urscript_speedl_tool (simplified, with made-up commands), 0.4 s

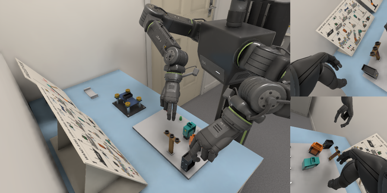R 88 439 518, 0 100 0, -27 0 -96, 56, tips 13 5 105, 20 74 106, 5 73 106, -9 34 55, -18 33 50. L 141 400 297, 0 100 0, 96 0 29, 32, tips 13 -17 105, 20 -62 105, 5 -62 105, -9 -34 56, -18 -33 50. Base. Camera 557, -2 57 82, 100 4 0

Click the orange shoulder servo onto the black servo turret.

right: speedl(in_tool([0.164, 0.110, 0.024, 0.00, -0.02, -0.42]), a=5)
right: rq_move(79)
right: set_thumb([0.000, 0.000, 0.000])
right: set_index([0.000, 0.000, 0.000])
right: set_middle([0.000, 0.000, 0.000])
right: set_ring([0.000, 0.000, 0.000])
right: set_little([0.000, 0.000, 0.000])
left: speedl(in_tool([0.000, 0.000, 0.000, 0.00, 0.00, 0.00]), a=5)
left: rq_move(153)
left: set_thumb([0.000, 0.000, 0.000])
left: set_index([0.000, 0.000, 0.000])
left: set_middle([0.000, 0.000, 0.000])
left: set_ring([0.000, 0.000, 0.000])
left: set_little([0.000, 0.000, 0.000])
set_base([0.000, 0.000, 0.000])
